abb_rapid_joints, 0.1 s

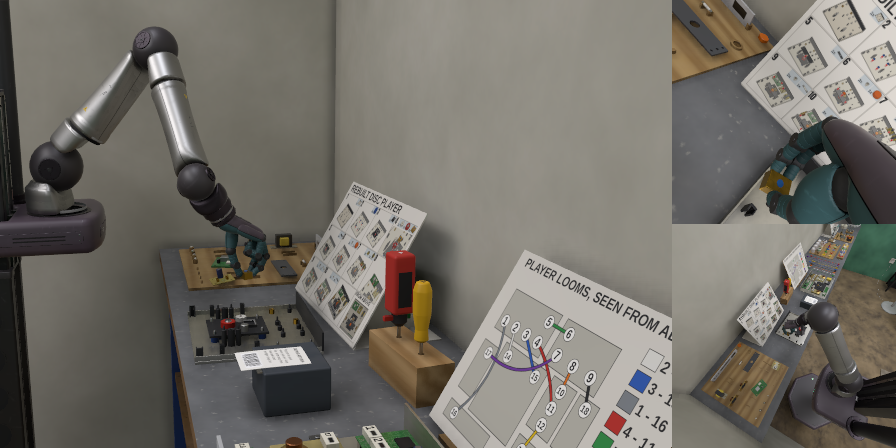R joints 12 42 -38 112 -91 -53 55, 457 -218 923, 0 1 -100, 96 28 0, 16, tips 15 32 124, 24 63 125, 6 63 125, -10 42 56, -22 41 51. Torso joints 719. Base. Camera 225 -1802 1368, 26 94 -21, 96 -26 1
MoveAbsJ [11.8,41.6,-38.0,111.6,-91.5,-53.0,55.0], vmax, fine, tool0;
g_MoveTo 15.6;
Set_thumb [14.6,32.4,124.5];
Set_index [23.6,62.6,125.4];
Set_middle [6.0,63.4,124.9];
Set_ring [-10.1,42.4,56.0];
Set_little [-21.8,41.4,51.2];
Set_torso [719.1];
Set_base [0.0,0.0,0.0];

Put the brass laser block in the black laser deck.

MoveAbsJ [18.7,46.6,-39.5,105.6,-89.0,-53.2,59.2], vmax, fine, tool0;
g_MoveTo 1.2;
Set_thumb [15.8,43.8,121.4];
Set_index [22.8,57.0,123.8];
Set_middle [6.4,59.0,123.4];
Set_ring [-10.5,41.9,56.4];
Set_little [-21.1,40.6,51.9];
Set_base [-0.1,0.0,0.0];
